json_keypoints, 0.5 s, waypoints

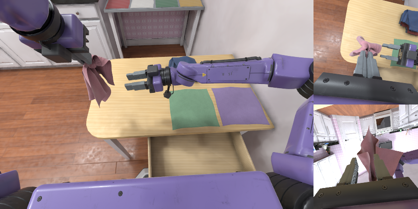R 453 80 1067, 5 98 -18, -100 5 1, 40. L 414 171 1209, 47 0 -88, 0 -100 0, 5. Base. Head -3 58. Camera 119 -3 1432, 53 -3 -85, -5 -100 0
{"right": {"points": [447.2, -38.2, 1089.5, 482.4, 78.2, 1067.1, 422.9, 81.1, 1067.8]}, "left": {"points": [357.0, 170.4, 1314.8, 413.6, 158.2, 1208.9, 413.6, 183.1, 1209.0]}, "base": [0.0, 0.0, 0.000], "head": [-0.054, 1.012]}

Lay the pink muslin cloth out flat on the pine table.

{"right": {"points": [445.1, 31.6, 1088.3, 481.8, 147.4, 1067.4, 425.4, 151.6, 1067.9]}, "left": {"points": [356.9, 170.4, 1314.8, 413.5, 157.1, 1209.0, 413.5, 184.0, 1209.1]}}
